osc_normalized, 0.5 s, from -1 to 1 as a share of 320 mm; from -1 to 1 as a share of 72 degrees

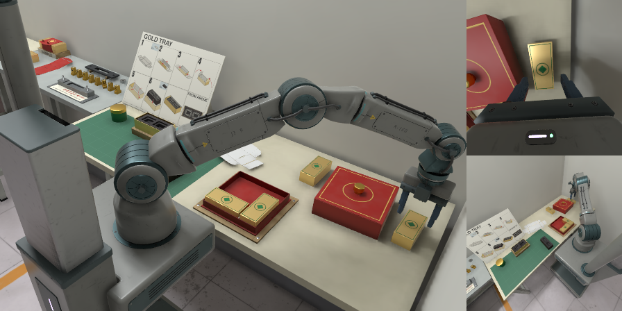R 522 -508 79, -1 1 -100, -3 -100 -1, 67. Base. Camera -400 -596 777, 67 49 -56, 61 -79 3

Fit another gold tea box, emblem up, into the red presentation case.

[0.001, 0.011, -0.090, 0.000, 0.000, 0.000, -0.22, 0.000, 0.000, 0.000]
